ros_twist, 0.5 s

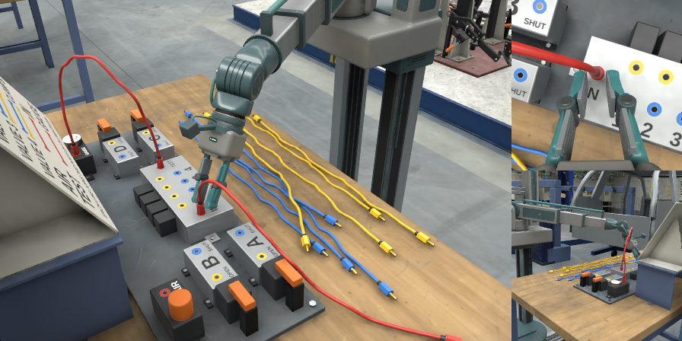R 748 443 80, 49 20 -85, 34 -94 -3, 20. Camera 1053 1131 633, -43 -71 -55, -85 53 -3

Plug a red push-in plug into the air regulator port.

twist: {linear: {x: -0.174, y: -0.025, z: 0.122}, angular: {x: -0.16, y: 0.30, z: -0.08}}
gripper: {position: 0.025}
